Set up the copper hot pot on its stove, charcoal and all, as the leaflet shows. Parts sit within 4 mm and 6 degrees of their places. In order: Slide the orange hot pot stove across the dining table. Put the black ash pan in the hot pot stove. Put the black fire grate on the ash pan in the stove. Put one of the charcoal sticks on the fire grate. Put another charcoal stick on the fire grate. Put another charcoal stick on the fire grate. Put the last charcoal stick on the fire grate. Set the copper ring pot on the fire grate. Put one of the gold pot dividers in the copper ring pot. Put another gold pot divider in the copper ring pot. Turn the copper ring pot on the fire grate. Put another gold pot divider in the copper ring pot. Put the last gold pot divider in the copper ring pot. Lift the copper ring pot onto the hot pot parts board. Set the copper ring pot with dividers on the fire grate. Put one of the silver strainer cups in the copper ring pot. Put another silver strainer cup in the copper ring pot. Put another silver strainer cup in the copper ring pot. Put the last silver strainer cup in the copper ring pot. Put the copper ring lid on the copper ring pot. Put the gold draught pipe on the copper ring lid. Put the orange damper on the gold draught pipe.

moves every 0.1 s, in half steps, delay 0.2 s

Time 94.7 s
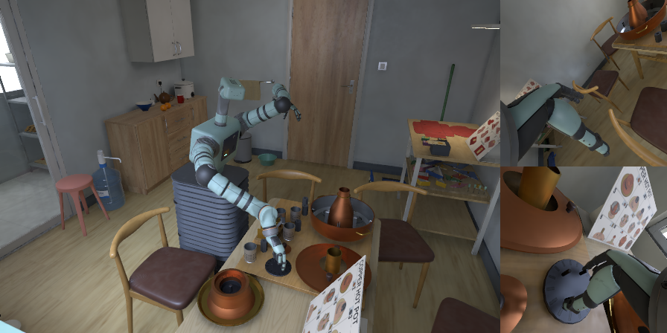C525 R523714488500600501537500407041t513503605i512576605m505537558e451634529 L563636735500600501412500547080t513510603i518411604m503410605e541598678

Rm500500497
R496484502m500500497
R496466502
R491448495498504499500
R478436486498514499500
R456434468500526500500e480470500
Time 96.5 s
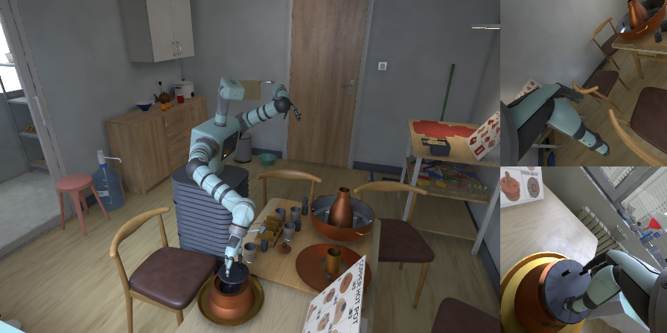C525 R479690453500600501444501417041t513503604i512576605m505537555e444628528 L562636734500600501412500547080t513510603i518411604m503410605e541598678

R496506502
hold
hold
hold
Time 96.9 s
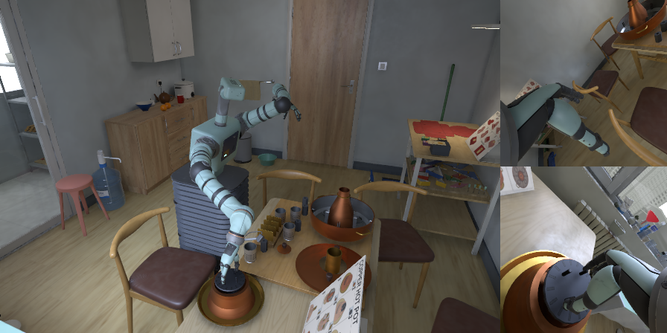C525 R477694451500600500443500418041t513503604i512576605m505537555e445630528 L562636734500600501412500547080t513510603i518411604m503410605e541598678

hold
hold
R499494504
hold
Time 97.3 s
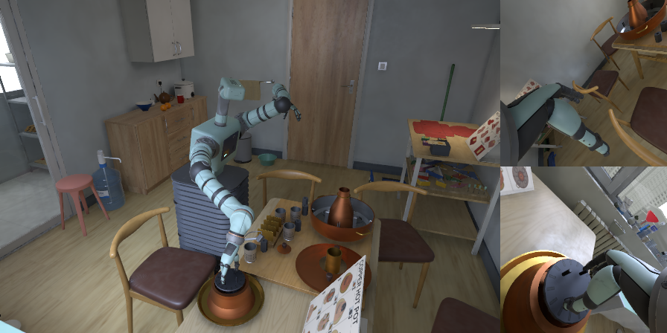C525 R477694451500600500443500418041t513503604i512576605m505537555e445630528 L562636734500600501412500547080t513510603i518411604m503410605e541598678

hold
R501506506502502501500
R499520507502502504500
R499524504
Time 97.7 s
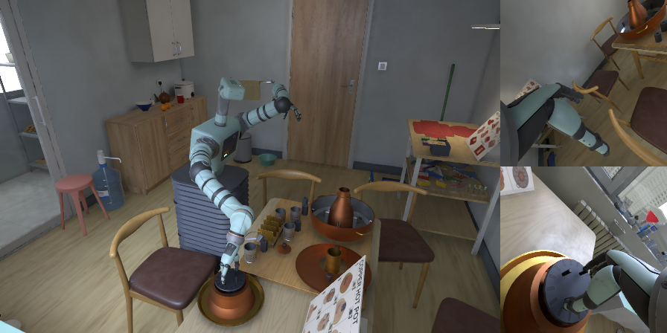C525 R477695452500600501442500418041t513503604i512576605m505537555e446631528 L562636735500600501412500547080t513510603i518411604m503410605e541598678

R499520504
R498508503
hold
hold
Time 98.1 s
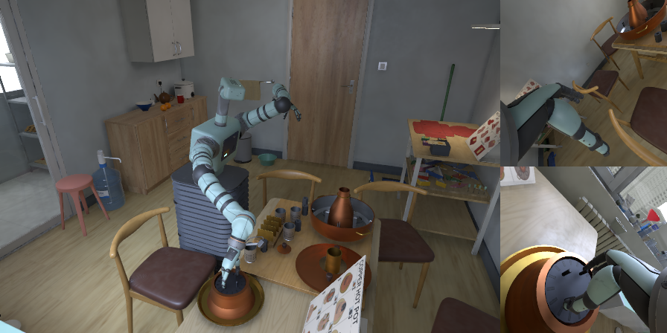C525 R478700452498600501442500419041t513503604i512576605m505537555e448634528 L563636734500600501412500547080t513510603i518411604m503410605e541598678

R499496504
Rt500505500i501496500m500500499
Rt500502500i500498500m500500499
Rt500499500i500501500m500500501
Rt500498500m500500501
Rt500498500i500502500
Rt500497500i500502500
Rt500494500i500506500m500500501
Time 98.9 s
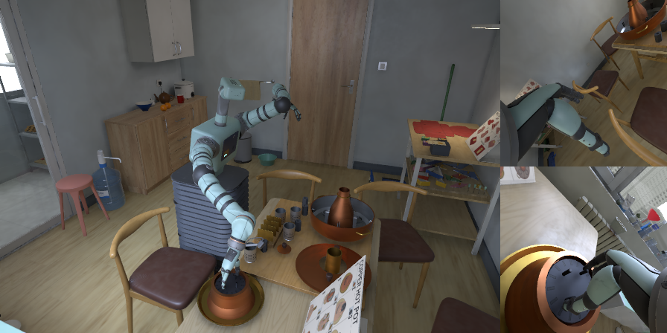C525 R477700452498600501442500419046t513499604i512579605m505537555e448634528 L562636735500600501412500547080t513510603i518411604m503410605e541598678

Rm500499504
Rm500500505
Rm500500505
hold
Rm500500502
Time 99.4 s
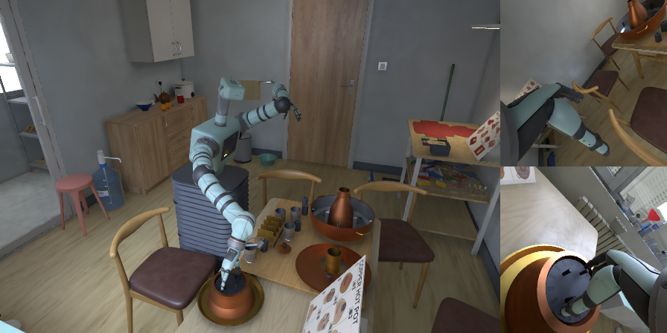C525 R478700452498600501442500419053t513495604i512584605m505537560e448634528 L562636735500600501412500547080t513510603i518411604m503410605e541598678

R498494503
R498482503
R499468504
R499464504
R498468503
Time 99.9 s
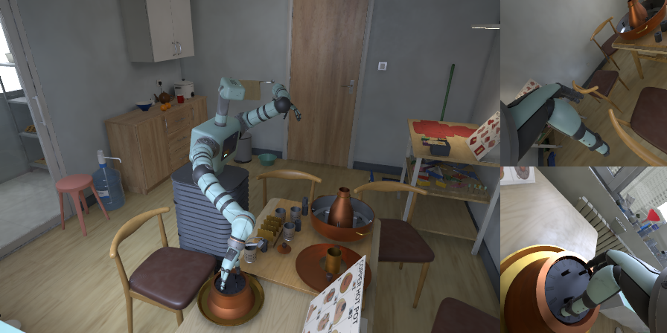C525 R477697452498600501442500419053t513495604i512584605m505537562e447632528 L562636734500600501412500547080t513510603i518411604m503410605e541598678

R498480503
hold
hold
hold
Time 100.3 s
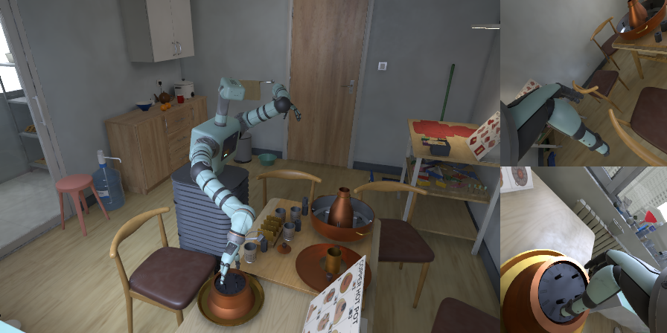C525 R477694452498600501442500419053t513495604i512584605m505537562e446631528 L562636734500600501412500547080t513510603i518411604m503410605e541598678

Ri501501500m500500504
Rt500498500i503502500m499502518
Rt500496499i504504499m498519535
Rt500495499i504504499m499546537
Rm499545524
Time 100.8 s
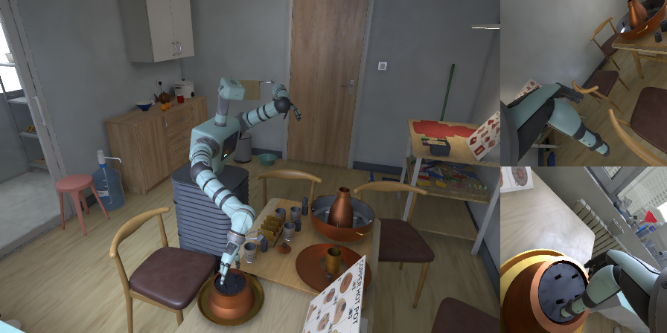C525 R477694452498600501442500419057t513493604i515586605m504539582e446631528 L562636735500600501412500547080t513510603i518411604m503410605e541598678

Rm500532509
Rm500516500
Rm500508499
R500492503t500502501i500494501m500499499
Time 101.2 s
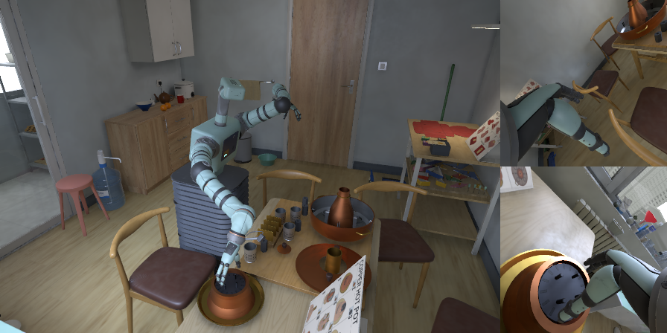C525 R477694452498600501442500419081t513489603i517589604m503586606e446631528 L562636735500600501412500547080t513510603i518411604m503410605e541598678

R501478506t500508501i500487501m500491499e510488500
R503466512t500511501i500485501m500488500
R511462529500492500500t500512501i500487500m500488500
R522468547500482500500i500488500m500488500
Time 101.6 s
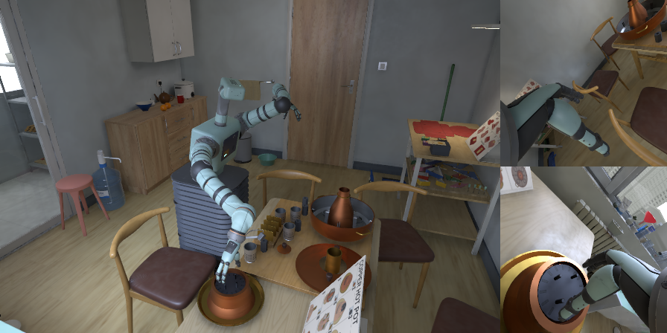C525 R478690453498600501442500419071t512495604i517577605m503580605e445628528 L562636734500600501412500547080t513510603i518411604m503410605e541598678

R533480569500474500500t500506499i500495500m500488500
R541492585501470498500t500503498i501495500m500495500
R546498591501468498500t500507499m500496500
R546500594501466498500t500499500i500499500m500499500
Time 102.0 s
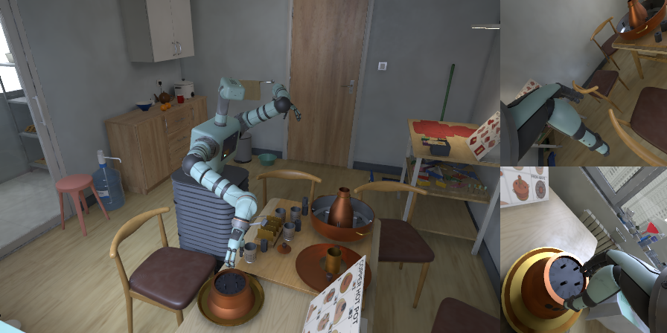C525 R486686469498600500460499408048t513506605i518566605m503567605e436621529 L562636735500600501412500547080t513510603i518411604m503410605e541598678

R546500594501466498500t500504500i500496500m500496500
R546498594501466498500t500502500i500499500m500499500
R548500595501466498500t500505500
R549500594501466498500t500505500i500501500
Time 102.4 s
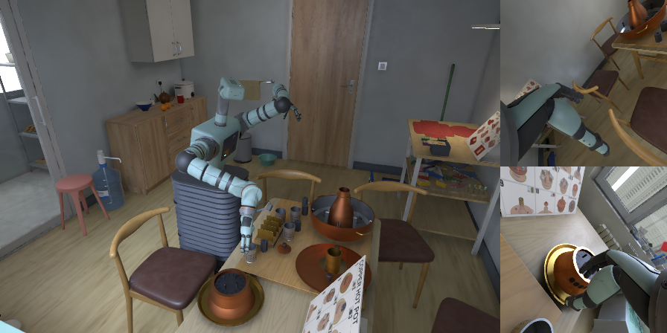C525 R495687486499600499482499402042t513509605i518563605m504564605e431619530 L562636735500600501412500547080t513510603i518411604m503410605e541598678

R547500592503466500500i500498500m500499500
R546502591503468500500t500502500i500501500m500499500
R537512577501472498500t500501500i500501500m500500501e524502498
R527522559501478498500m500501500e524502498
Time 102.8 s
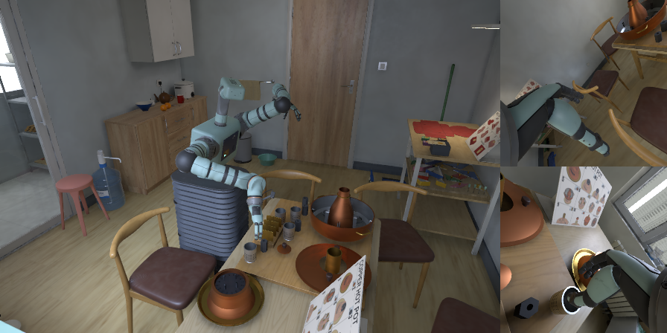C525 R506688506500600499507499400038t513513605i518563605m504564605e433619530 L562636735500600501412500547080t513510603i518411604m503410605e541598678

R517526536501486498500
R508526516
R501516506
R498504503
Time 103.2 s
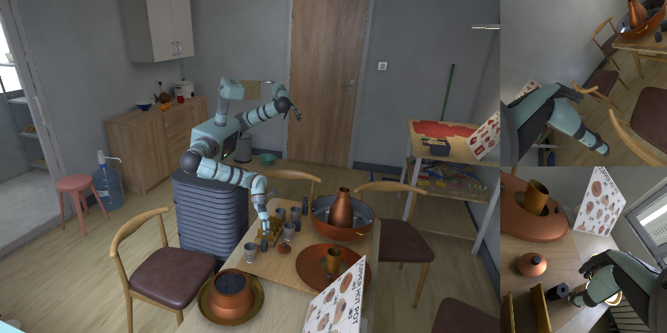C525 R510695514500600500518500402039t513514605i518565605m504565605e437620529 L563636735500600501412500547080t513510603i518411604m503410605e541598678

hold
hold
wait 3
R498498499
hold
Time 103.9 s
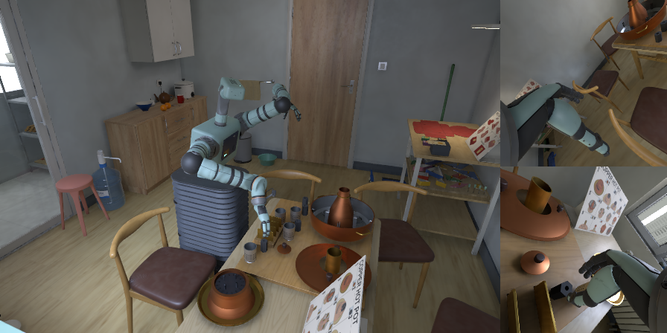C525 R510695514500600500518500402039t513514605i518565605m504565605e437620529 L562636735500600501412500547080t513510603i518411604m503410605e541598678

R499496502
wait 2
R499512502
R499528502502498501500
R499538502
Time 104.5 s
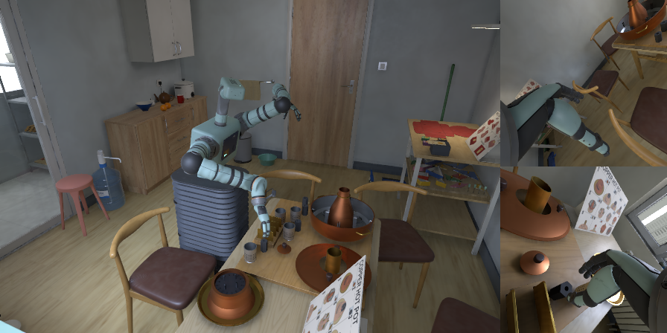C525 R510695514500600500518500402039t513514605i518565605m504565605e438621529 L562636735500600501412500547080t513510603i518411604m503410605e541598678

R499542502
R499538502
R499528502
R498514503
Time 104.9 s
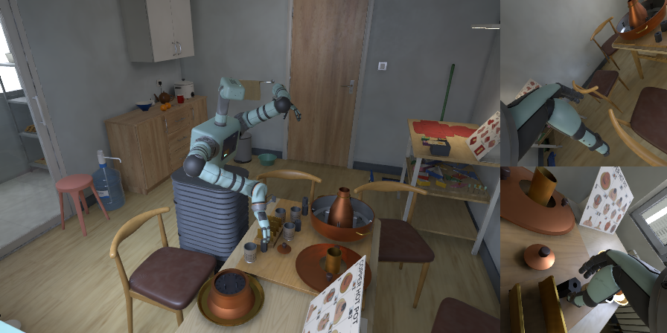C525 R510705514499600501519501402039t513514605i518565605m504565605e441625528 L563636735500600501412500547080t513510603i518411604m503410605e541598678

hold
hold
hold
Rt500505500i500495500m500495500
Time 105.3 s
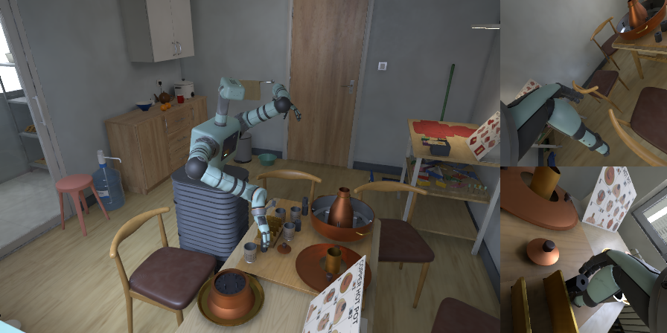C525 R510708514500600501519501402039t513514605i518565605m504565605e441626528 L562636735500600501412500547080t513510603i518411604m503410605e541598678

hold
Rt500505500i500495500m500495500
Rt500505500i500495500m500495500
Rt500504500i500495500m500495500
Rt500505500i500495500m500495500
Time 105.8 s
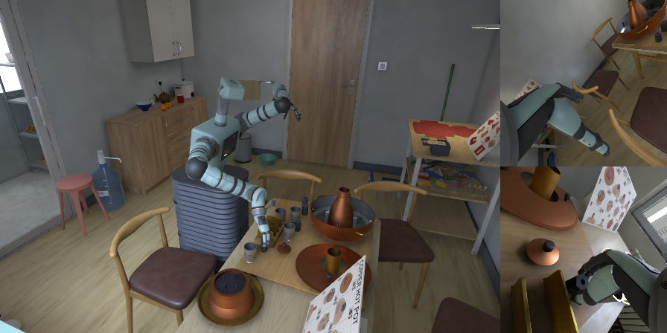C525 R510708514500600501519501402029t513518605i518559605m504560605e441626528 L562636735500600501412500547080t513510603i518411604m503410605e541598678

Rt500501500i500499500m500499500
Rt500507498i500497499m500499499
Rt501512497i499494498m500498499
Rt501515496i499491497m500496498
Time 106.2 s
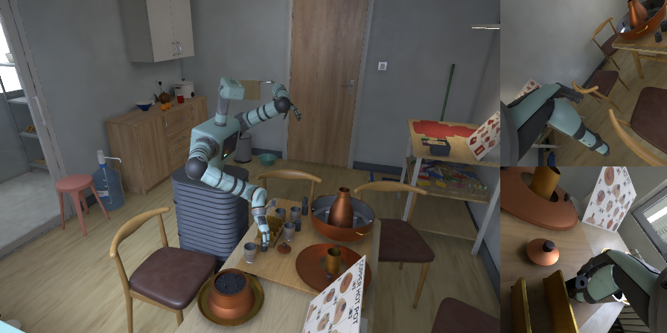C525 R510708514500600501519501402024t513520605i518557606m504557605e441626528 L562636735500600501412500547080t513510603i518411604m503410605e541598678

Rt501513496m500495498
Rt501513496m500494498
Ri500491498m500495499
hold
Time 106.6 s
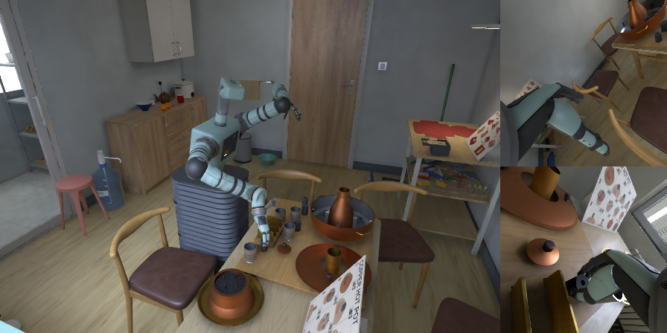C525 R510708514500600501519501402022t513522604i517556605m503556605e441626528 L562636735500600501412500547080t513510603i518411604m503410605e541598678

hold
R499476502
R499452502
R495430496498502499500
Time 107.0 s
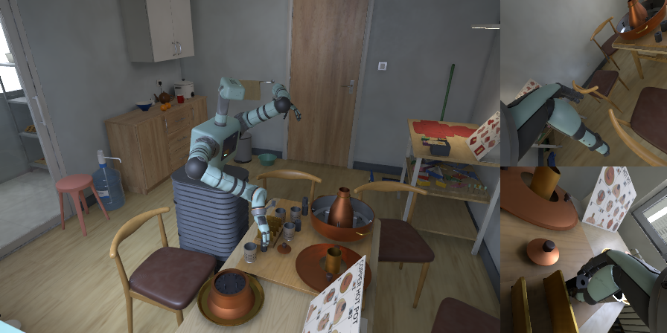C525 R510705514500600501519501402022t513522604i518556605m503557605e441625528 L563636734500600501412500547080t513510603i518411604m503410605e541598678

R491418488500504500500
R481424465500510500500
R470440441499518502500
R462452425499522502500
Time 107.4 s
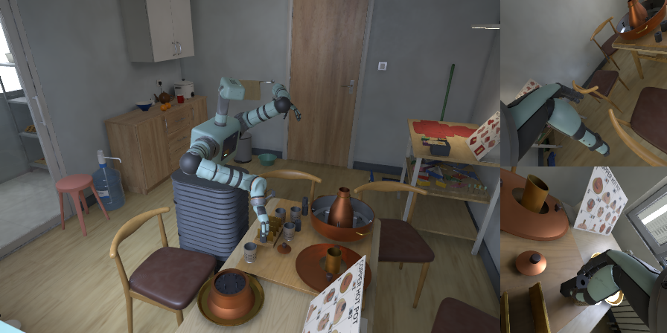C525 R508691510500600500515500401022t513522604i518556605m503557605e434619529 L562636735500600501412500547080t513510603i518411604m503410605e541598678

R457460416500524500500
R455464412500524500500
R455464412500526500500
R453464413497526500500
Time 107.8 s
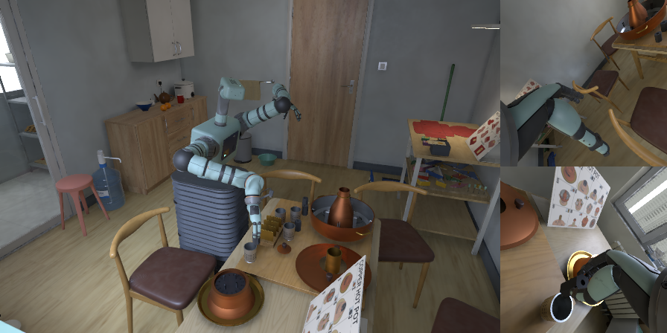C525 R499682492500600501498501400022t513522604i518556605m503557605e428617530 L562636735500600501412500547080t513510603i518411604m503410605e541598678

R453464413497524500500
R455464412497524500500e518496499
R457466416497524500500
R462476428497522500500
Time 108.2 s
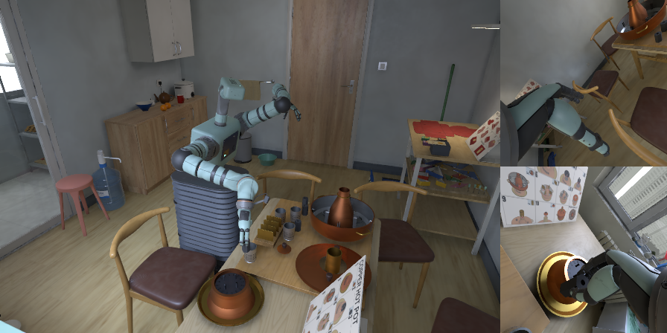C525 R488674469500600501476501403022t513522604i518556605m503557605e429617530 L562636734500600501412500547080t513510603i518411604m503410605e541598678

R470494444497518500500
R480526464497510500500
R489552484497504500500
R495554496
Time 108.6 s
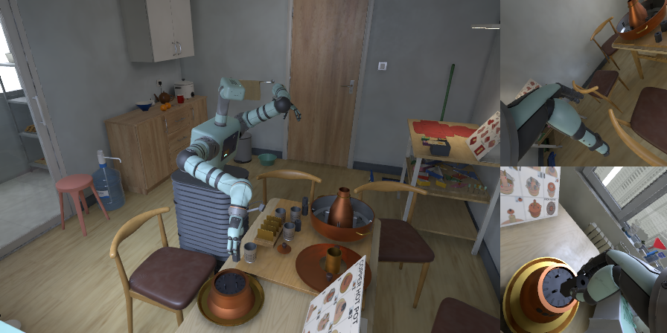C525 R482677458500600501465501406022t513522604i518556605m503557605e434619530 L562636735500600501412500547080t513510603i518411604m503410605e541598678

R499540502
R499520504
R499504504
R500496503500500500500
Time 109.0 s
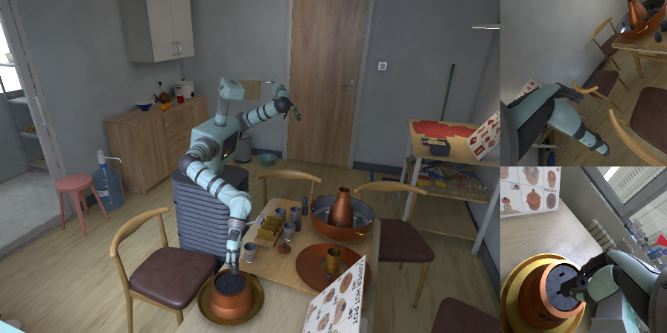C525 R482685457500600500465500406022t513522604i518556605m503557605e435622529 L562636734500600501412500547080t513510603i518411604m503410605e541598678

hold
hold
hold
hold
hold
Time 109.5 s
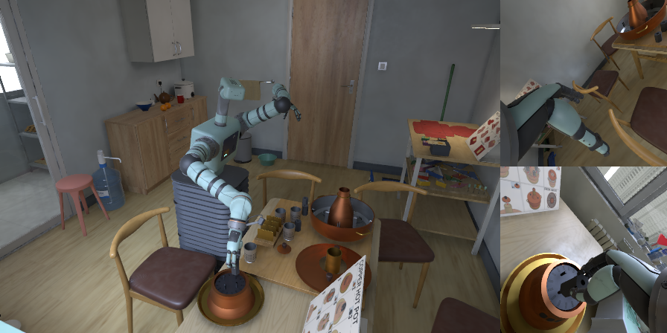C525 R482685457500600500465500406022t513522604i518556605m503557605e436622529 L562636735500600501412500547080t513510603i518411604m503410605e541598678

R499494504
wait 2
R498496503
hold
R498502503
R498512503t500513497
R498518503
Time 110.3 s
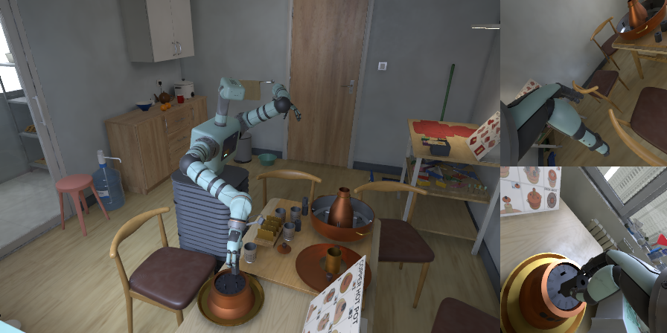C525 R482686458500600500465500406022t513522604i518556605m503557605e436622529 L562636735500600501412500547080t513510603i518411604m503410605e541598678

R498522503
R498524503
R499520504500500500500m500494497
R498512503
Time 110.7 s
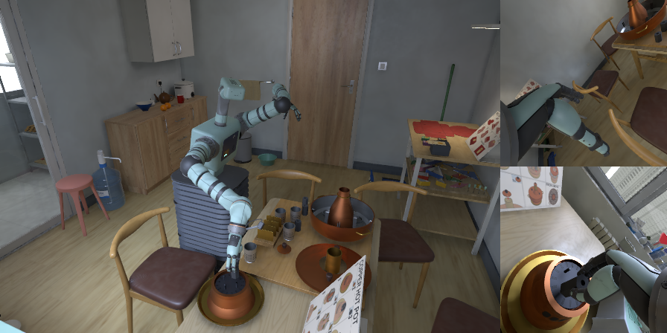C525 R482692458500600500465500406022t512522604i518556605m503557605e437624528 L562636734500600501412500547080t513510603i518411604m503410605e541598678

hold
R500498503
hold
hold
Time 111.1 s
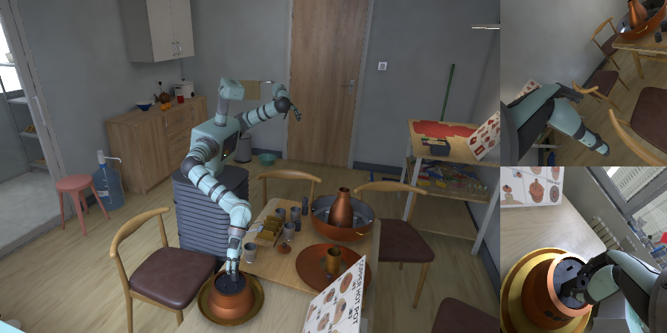C525 R482693458500600500465500406022t512522604i518556605m503556605e437625528 L562636735500600501412500547080t513510603i518411604m503410605e541598678

Rt501507499i500495499m500497499
Rt501500500i500499500m500499500
Rt500499500i500501500m500501500
Rt500499500i500502500m500502500
Rt500498500i500503500m500503500
Rt500498500i500503500m500503500
Rt500494500i500506500m500505500
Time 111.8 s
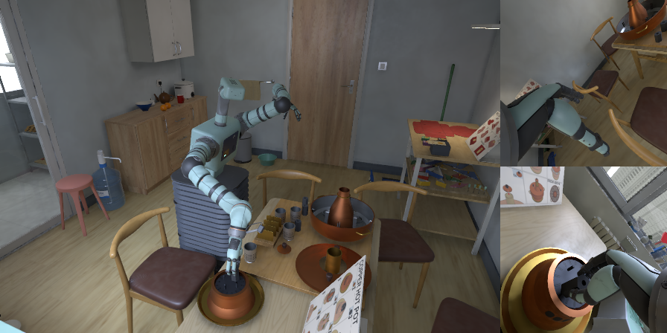C525 R482694458500600500465500406027t512519604i518558605m503558605e437625528 L562636734500600501412500547080t513510603i518411604m503410605e541598678

Rt500495500m500505500
Rt501497500i500504500
hold
hold
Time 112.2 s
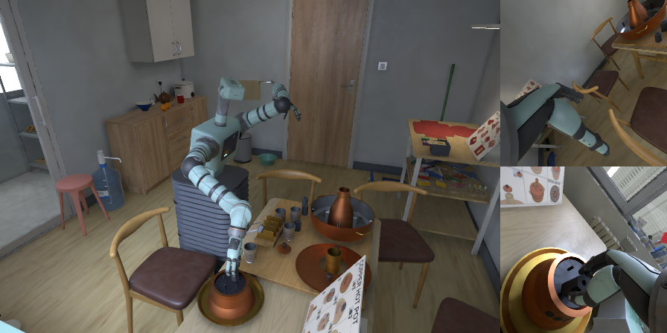C525 R482694458500600500465500406037t512514604i518564606m503564605e437625528 L562636735500600501412500547080t513510603i518411604m503410605e541598678

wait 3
R498484503
R498466503
R501448506
R504434511
